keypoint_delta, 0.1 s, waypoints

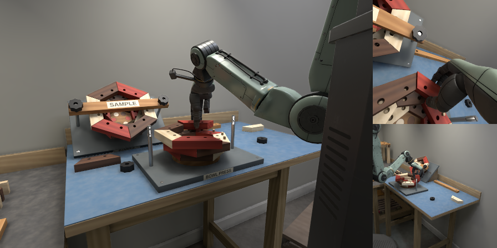R 38 163 768, -1 100 1, 4 -1 100, 38, tips 20 27 149, 31 84 150, 8 84 149, -13 52 68. Base. Camera 281, 0 22 98, 100 1 0

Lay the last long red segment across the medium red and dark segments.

R500511498500499515499499487t504541486i497477493m499481492r500499500 B500500500
